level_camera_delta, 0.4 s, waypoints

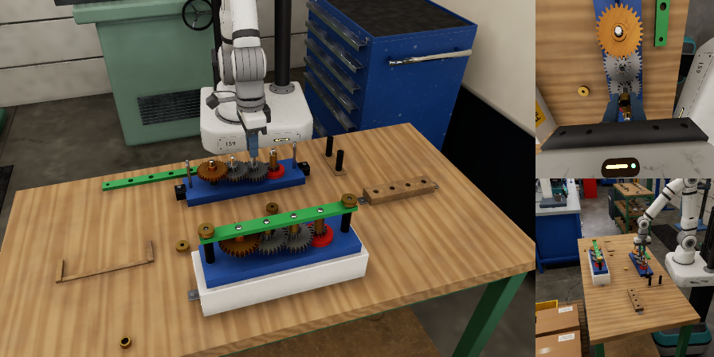R -44 614 875, 0 100 0, -28 0 96, 19. Base. Camera 724, -1 63 78, 100 1 0

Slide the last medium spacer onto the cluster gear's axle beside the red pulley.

R500530500500500500482 B500500500
